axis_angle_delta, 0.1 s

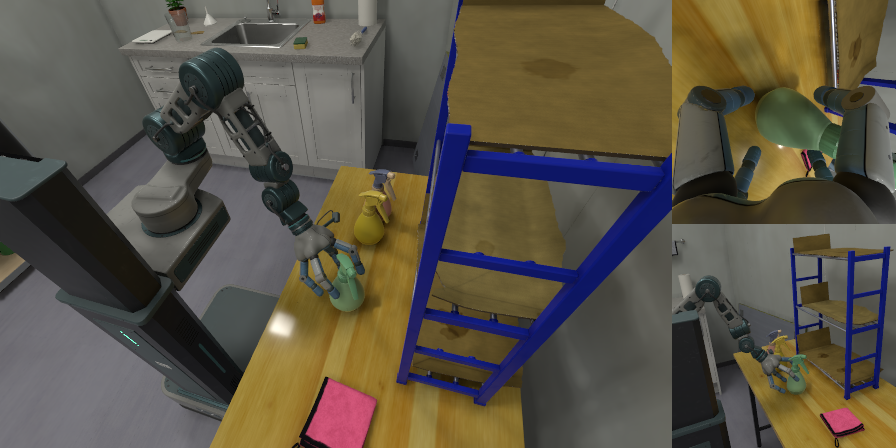R 51 -459 64, -32 -61 -72, -86 -12 49, 108, tips 0 -63 157, 64 0 158, 0 64 158, -64 0 158. Camera -381 -637 771, 64 25 -73, 29 -95 -7

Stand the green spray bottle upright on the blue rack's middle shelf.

position: -0.7 -1.5 -1.2; rotation: -0.63 -0.39 0.67 0.3; gripper: 10.8; thumb: 0.0 0.0 0.0; index: 0.0 0.0 0.0; middle: 0.0 0.0 0.0; ring: 0.0 0.0 0.0
